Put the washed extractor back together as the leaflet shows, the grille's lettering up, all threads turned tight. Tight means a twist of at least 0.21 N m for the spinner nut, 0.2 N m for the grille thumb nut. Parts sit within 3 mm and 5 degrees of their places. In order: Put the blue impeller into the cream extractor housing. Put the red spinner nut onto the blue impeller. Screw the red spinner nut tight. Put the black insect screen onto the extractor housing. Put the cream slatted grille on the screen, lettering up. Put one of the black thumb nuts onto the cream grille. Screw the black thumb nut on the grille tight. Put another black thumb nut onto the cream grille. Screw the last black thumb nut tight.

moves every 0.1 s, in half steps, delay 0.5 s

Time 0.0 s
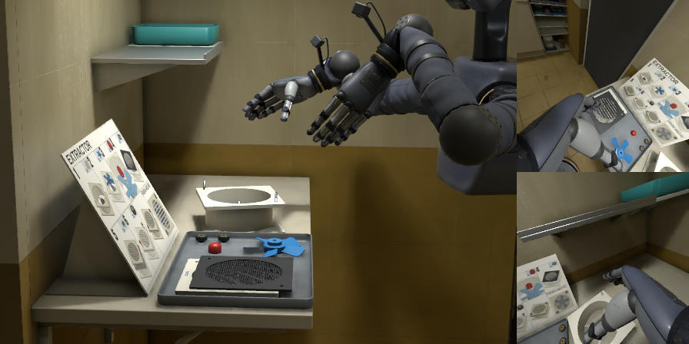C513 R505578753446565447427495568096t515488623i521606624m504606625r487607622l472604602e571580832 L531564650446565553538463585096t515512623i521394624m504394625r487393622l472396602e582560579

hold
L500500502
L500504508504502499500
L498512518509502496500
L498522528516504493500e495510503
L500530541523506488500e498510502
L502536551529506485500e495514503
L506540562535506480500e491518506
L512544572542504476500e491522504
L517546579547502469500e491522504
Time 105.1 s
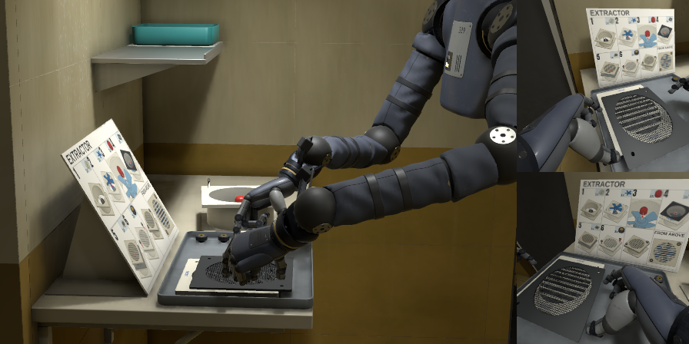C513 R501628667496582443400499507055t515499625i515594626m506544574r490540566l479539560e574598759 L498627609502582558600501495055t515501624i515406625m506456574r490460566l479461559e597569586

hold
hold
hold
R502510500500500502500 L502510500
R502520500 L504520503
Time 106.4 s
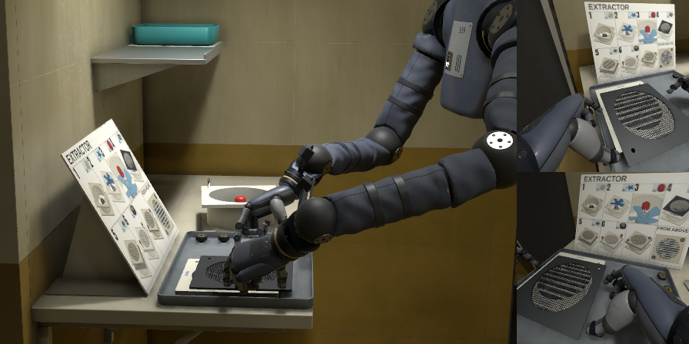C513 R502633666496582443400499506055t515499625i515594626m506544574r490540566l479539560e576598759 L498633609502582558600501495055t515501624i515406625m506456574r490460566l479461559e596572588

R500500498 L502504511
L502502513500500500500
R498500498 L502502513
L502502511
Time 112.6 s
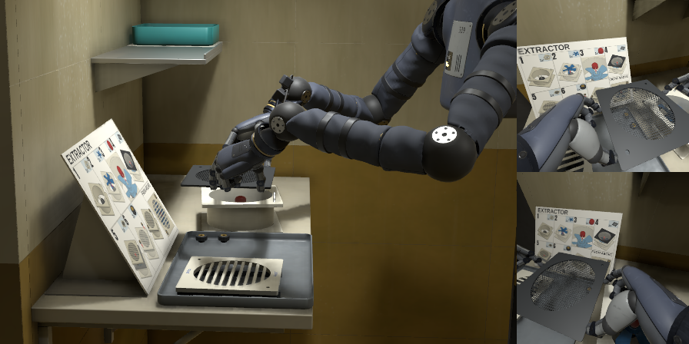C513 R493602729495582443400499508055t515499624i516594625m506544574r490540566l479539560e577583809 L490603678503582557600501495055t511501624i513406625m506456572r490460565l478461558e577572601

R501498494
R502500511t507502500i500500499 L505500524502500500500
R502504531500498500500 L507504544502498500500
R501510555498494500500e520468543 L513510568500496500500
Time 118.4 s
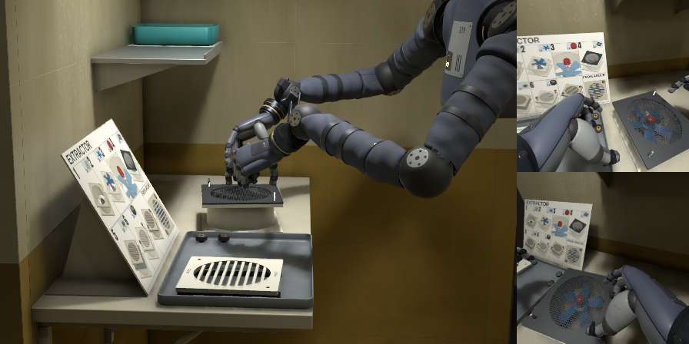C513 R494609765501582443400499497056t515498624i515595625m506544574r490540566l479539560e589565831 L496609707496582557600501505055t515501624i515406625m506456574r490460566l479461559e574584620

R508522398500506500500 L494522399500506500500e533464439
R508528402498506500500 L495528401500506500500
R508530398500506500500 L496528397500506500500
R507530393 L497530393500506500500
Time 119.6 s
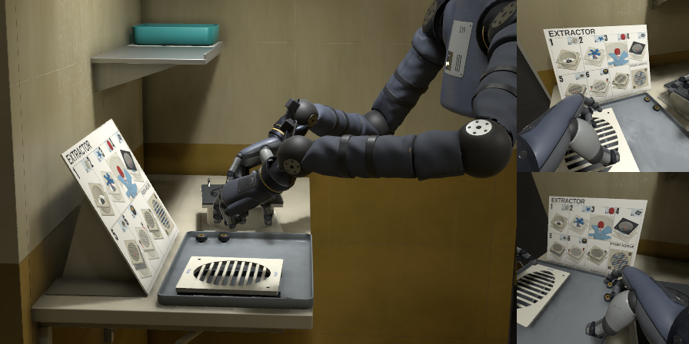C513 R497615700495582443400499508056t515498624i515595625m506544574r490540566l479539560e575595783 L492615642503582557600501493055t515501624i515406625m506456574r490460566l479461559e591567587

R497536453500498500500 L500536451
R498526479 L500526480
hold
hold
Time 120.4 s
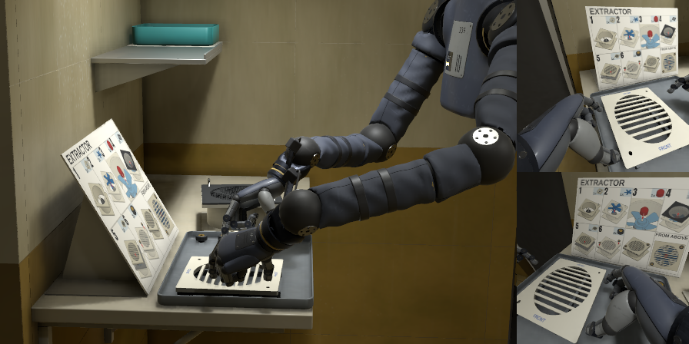C513 R495629668496582443400499506056t515498624i515595625m506544574r490540566l479539560e572596758 L492629610502582558600501495055t515501624i515406625m506456574r490460566l479461559e591570590

hold
L500498502
hold
hold
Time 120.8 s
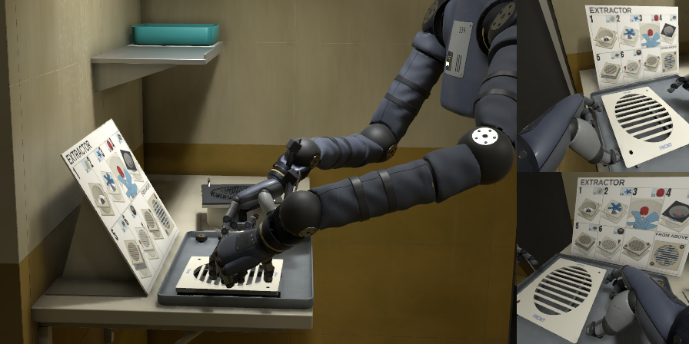C513 R496629668496582443400499506056t515498624i515595625m506544574r490540566l479539560e572596758 L492629610502582558600501495055t515501624i515406625m506456574r490460566l479461559e591570589

R502506500500502500500 L499506504500502500500
R504512499500504502500 L498512508
R507518497500504502500 L498516508500504500500
R505520495500504500500 L499520504
R503524496 L499524506
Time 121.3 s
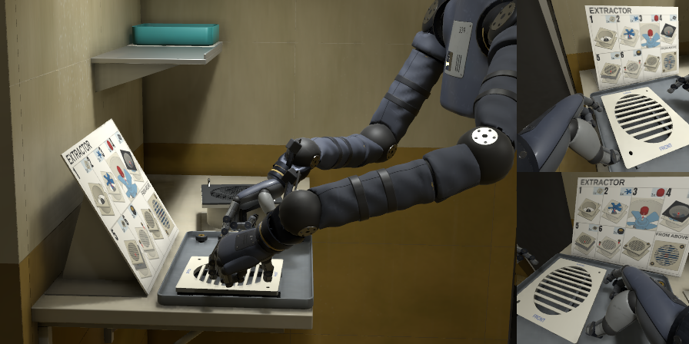C513 R496629668496582443400499506056t515498624i515595625m506544574r490540566l479539560e572596758 L492629610502582557600501495055t515501624i515406625m506456574r490460566l479461559e591570589

R501526496 L499526504
R499524496 L501524504
R499518496 L501518506
R501510496 L501510506
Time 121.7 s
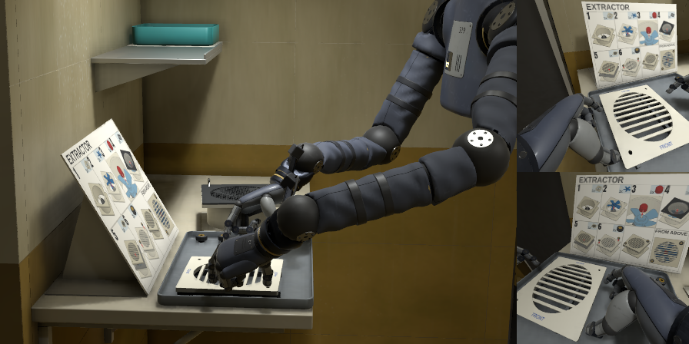C513 R497632667494582443400498509056t515498624i515595625m506544574r490540566l479539560e574597756 L492632612504582557600501492055t515501624i515406625m506456574r490460566l479461559e589572592

R501504496 L500504508
R499500494 L502500509
R499498494 L502500509
R499498494 L500500508
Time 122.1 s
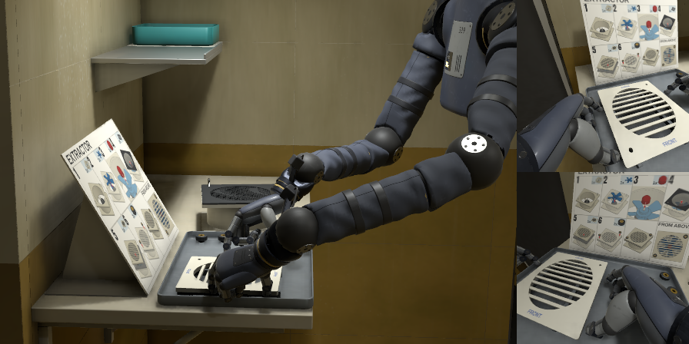C513 R496637666494582443400499509056t515498624i515595625m506544574r490540566l479539560e575598754 L492637613504582557600501493055t515501624i515406625m506456574r490460566l479461559e588574594

R500500492 L500500510
Lt502500501i500501501
Rt503501501i501501501 Lt503500501i501501501
Rt504501501 Lt504500501
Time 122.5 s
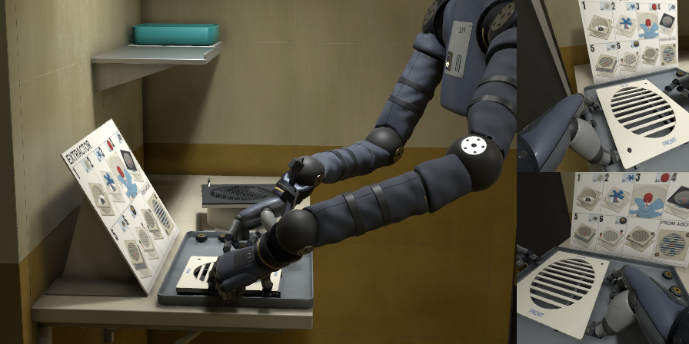C513 R496638665494582443400499509056t514498624i515595625m506544574r490540566l479539560e575597753 L492638614503582557600501493055t514501624i515405625m506456574r490460566l479461559e588574594

Ri502501501
R501496494 L501498506m500500499
R501478494t503501500m500500499r500500499l500500499e493496503 L503480507t503500500r500500499l500500499
R500456498i501500500e490496510 L502460511
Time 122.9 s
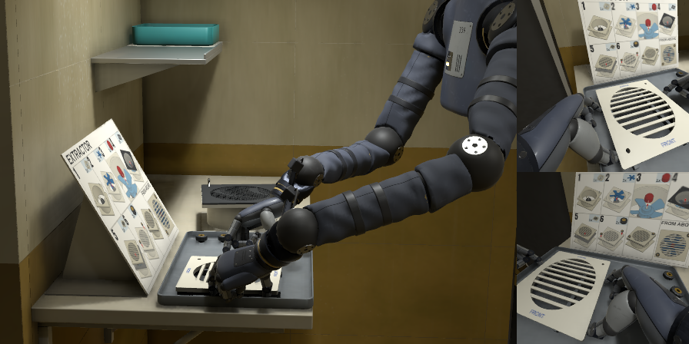C513 R496638665494582443400499509057t513498624i514595625m506544574r490540566l479539560e575597753 L492637614503582557600501493055t512500624i514405625m506456574r490460566l479461559e588574594

R498440518m500500498r500500498e489496526 L500444531m500500499e514474472
R496436542498498502500l500500499 L499438555
R492442562 L498444573500500500500
R492452572498496500500 L498454583502498500500
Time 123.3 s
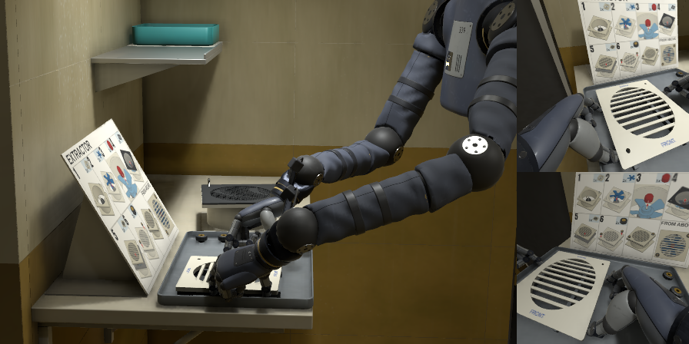C513 R496637665494582444400499510057t513498624i514595626m506544574r490540566l479539560e574597753 L492636614503582557600501493054t512500625i513405625m506456574r490460566l479461559e589574593

R491458576 L499458587502498500500
R493460576500496500500 L499460587502498500500
R495462576e494484572 L499464587502498500500
R494464578500496500500 L500466590502498500500
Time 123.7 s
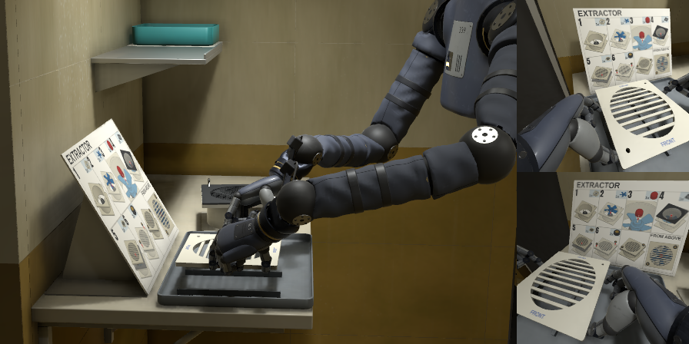C513 R495625673494582443400498509057t512498624i514595626m506544572r490540565l479539558e573597762 L492624623503582557600501494054t512500625i513405625m506456573r490460565l478461558e591569588

R494468582498496500500 L502470592500498500500
R496472583498496500500 L503472595500498500500
R498478583498496500500 L505476595502498500500
R498480583498496502500 L505480595502496500500
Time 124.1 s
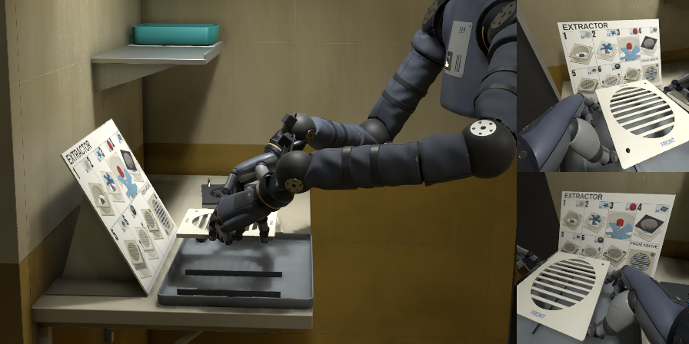C513 R494617690495582443400499507057t512498624i514595626m506544572r490540564l479539558e572594777 L491616640501582557600501496054t512500624i513405625m506456573r490460565l478461558e590567588

R500482584500496502500 L505484595
R500484582500496500500 L506484593502498500500e472520537
R501488566498496500500 L507488579502498500500
R501492547498496500500 L507490558
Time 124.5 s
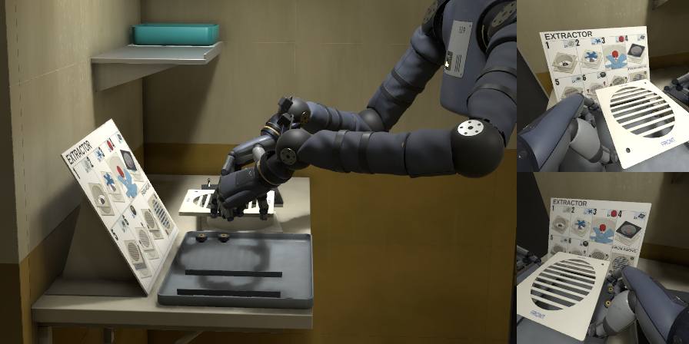C513 R492611708497582443400499504057t512498624i514595626m506544572r490540564l479539558e573590793 L491611658500582557600501498054t512500625i513405625m506456573r490460565l478461558e586568591

R502494521 L504494533
R502496502
hold
hold
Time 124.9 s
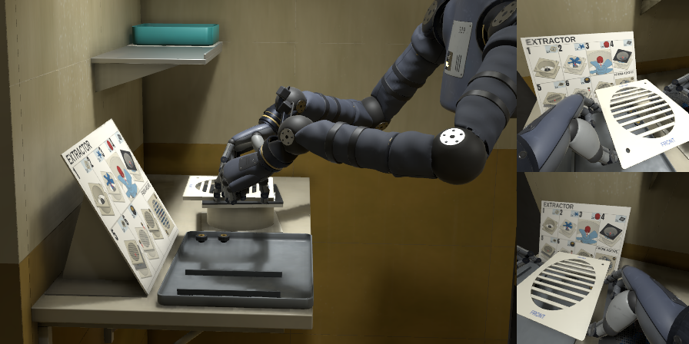C513 R492608726498582443400499502057t512498624i513595626m506544572r490540564l479539558e576584807 L492608675498582557600501501054t512500624i513405625m506456573r490460565l478461558e581573598

R502496519e504486519 L504496529500500500500
R504496544498498500500 L507494555500498500500
R505496568498496500500 L511496580
R506500583498496500500 L514498595500496500500
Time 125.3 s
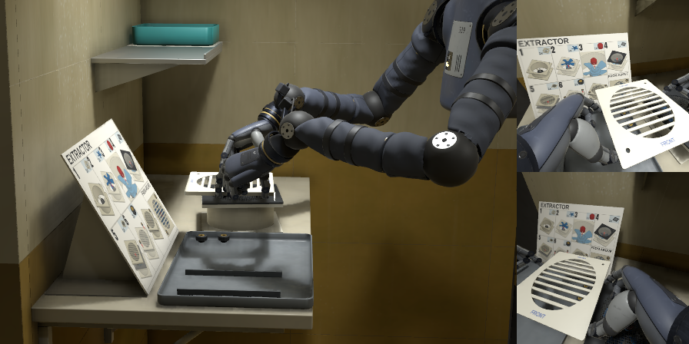C513 R492608729498582443400499501057t512498624i513595626m506544572r490540564l479539558e577582809 L492608679498582557600501501054t512500624i513405625m506456573r490460565l478461558e580574600

R507504589498496500500 L514502601
R507508587498494500500 L517506599502496500500
R509512586 L519512598502496498500e484526570
R510516584500496500500 L520514596e486524571
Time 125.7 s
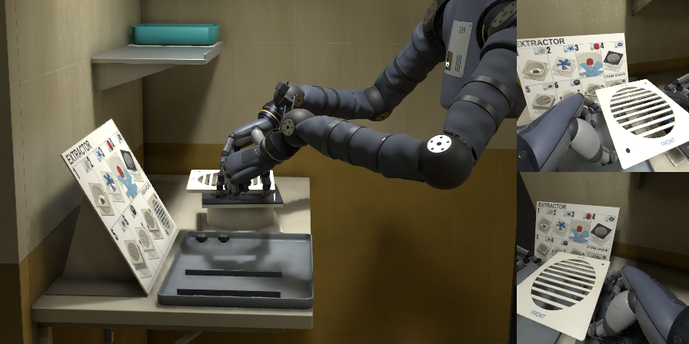C513 R492607738499582443400499500056t512498624i513595626m506544572r490540564l479539558e580578816 L493607687498582557600501502054t512500624i513405625m506456573r490460565l478461558e577577605

R509516575500496500500 L517512587500498500500e489520567
R508514561498496500500 L516514573500498500500
R507516538 L510516551
R504520519 L508520530502500500500
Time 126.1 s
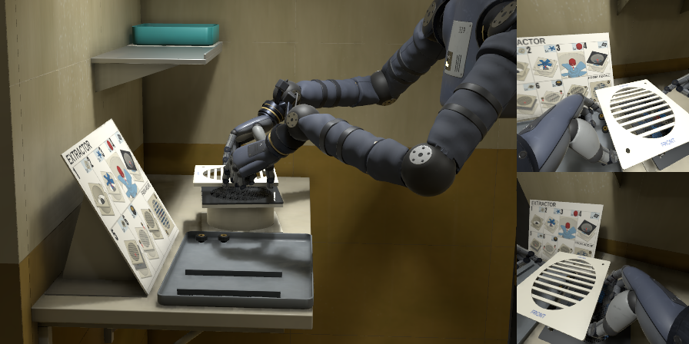C513 R493609757501582442400500497056t512498624i513595626m506544572r490540564l479539558e586568827 L496609707496582557600500506054t512500624i513405625m506456573r490460565l478461558e574583620

R503518505 L505518515
R503514496 L502514509
R501508494
hold
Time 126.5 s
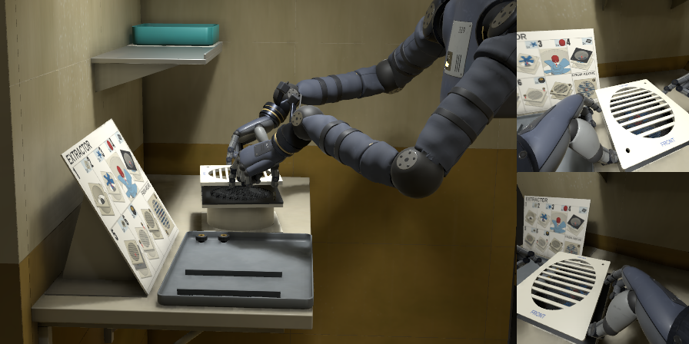C513 R495613772503582442400500495056t512498624i513595626m506544572r490540564l479539558e591563832 L498613721496583556600500508054t512500624i513405625m506456573r490460565l478461558e572587631

R501502494
hold
L501500504
R502502492 L501502504500500500500
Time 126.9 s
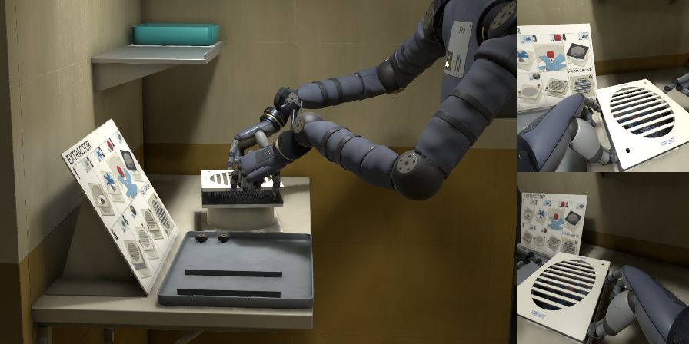C513 R495616773503582442400500495056t512498624i513595626m506544572r490540564l479539558e591564832 L498616723496582556600500508054t512500624i513405625m506456573r490460565l478461558e573588632

R502506492 L503504505
R501508494 L503504507
R503508495 L501504506
R501506494 L501506504
R501506494 L503506505
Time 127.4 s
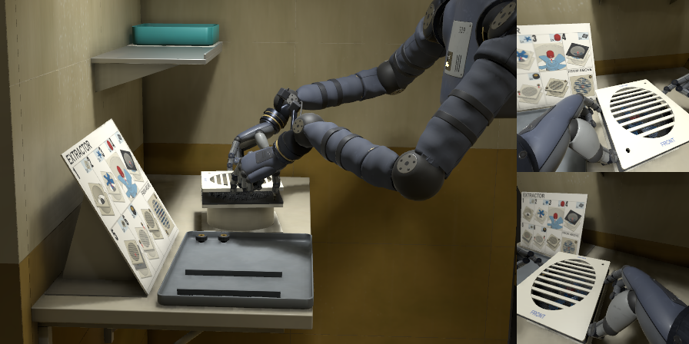C513 R495616773503582442400500495056t512498624i513595626m506544572r490540564l479539558e591564832 L498616723495582556600500508054t512500624i513405625m506456573r490460565l478461558e573588633

hold
hold
R501500494
hold
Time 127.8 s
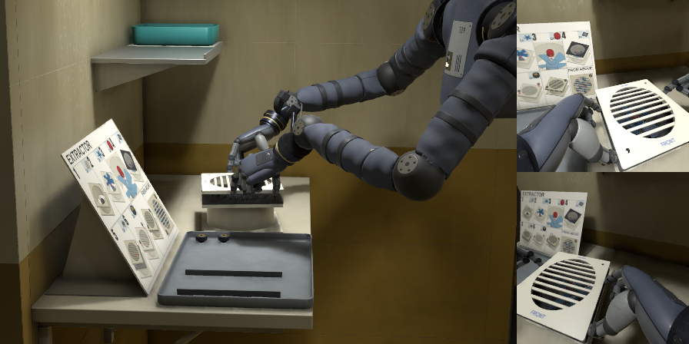C513 R495618773503582442400500495057t512498624i513596626m506544572r490540564l479539558e591565831 L498617723495583556600500508054t512500624i513405625m506456573r490460565l478461558e574588633

L501500504
R501506494 L501504504
R501512494 L501510504
R501516494 L501514506
R501516494 L501516506
R501512494 L501512506
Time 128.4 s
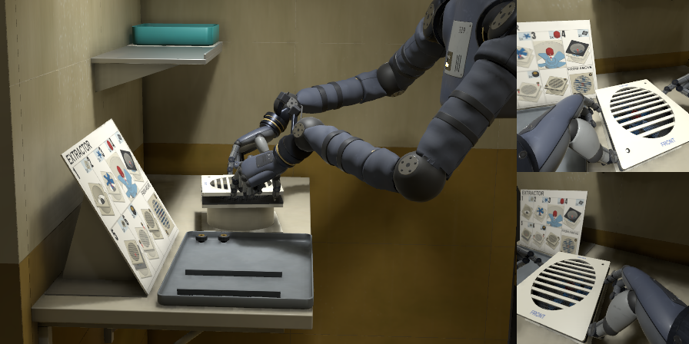C513 R495619773503582442400500494056t512498624i513595626m506544572r490540564l479539558e591565831 L498618722495583556600500508054t512500624i513405625m506456573r490460565l478461558e574589633

R501508494 L501506504
hold
hold
hold
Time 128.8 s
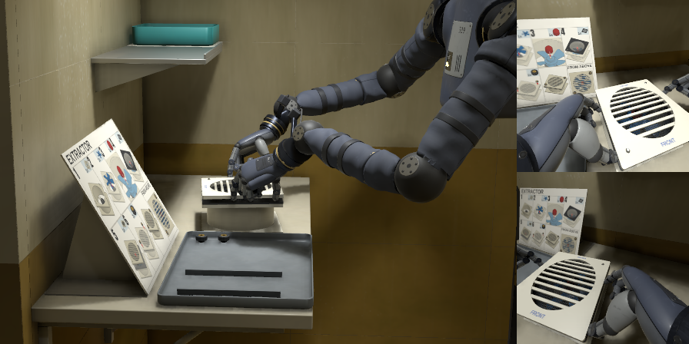C513 R495621773503582442400500495056t512498624i513595626m506544572r490540564l479539558e591567830 L498621722495583556600500508054t512500624i513405625m506456573r490460565l478461558e575589633

R501502504500498502500t503501501 L501502494502500502500
R499502514t503499501i502502500m500500501r500500501 L501502484t503502500i502499500
R496492520t502497500i501503499m500500502l500500501 L500492480t502504500i501497500m500500501r500500501l500500501
R496476518r500500502 L499478484
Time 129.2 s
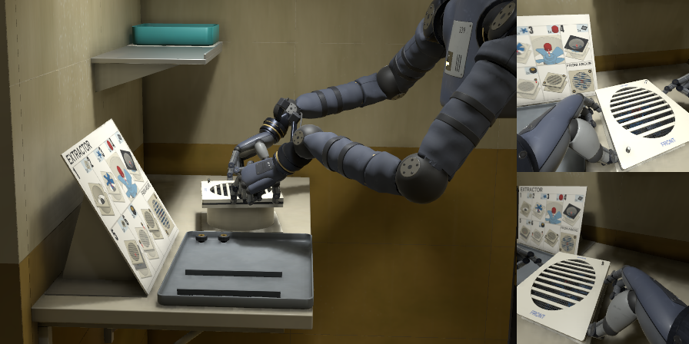C513 R495622773503582442400500494057t512498624i514595626m506544572r490540564l479539558e591567830 L498622722495583556600500508054t512500624i513405625m506456573r490460565l478461558e575590633

R498462512i500502500r500500501 L498464489e489486482
R499454506t500499500 L499456494m500500501e485484485
R499450504 L501450496l501500500e486486489
R502452502 L501452496502500500500e487488491
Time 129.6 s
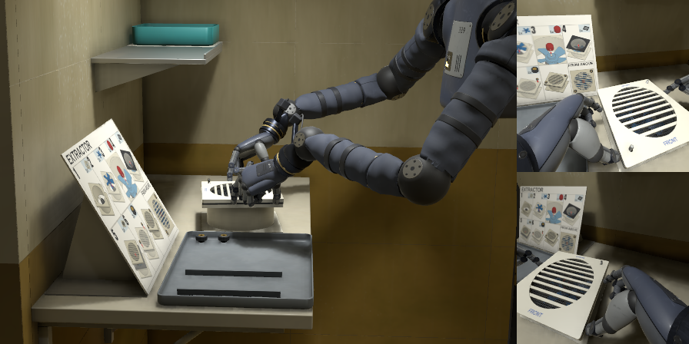C513 R495622775503581442400499493058t515497625i515597626m506544573r490540565l479539558e591567830 L499622720495582557600501508057t515502625i515404625m506456573r490460565l478461559e576590631

R502468502 L501468496
R500488500500500500500
hold
hold
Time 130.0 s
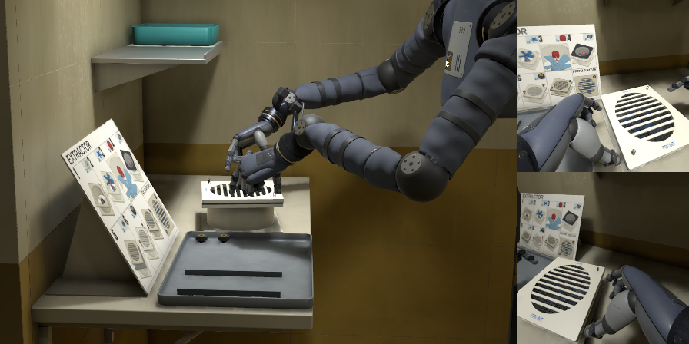C513 R494613777503582442400499494062t515495624i515599626m506544574r490540566l478539559e592562833 L498613718494582557600501508060t515504625i515402625m506456574r490460566l478461559e574587628

hold
hold
R502500498 L502500500
hold
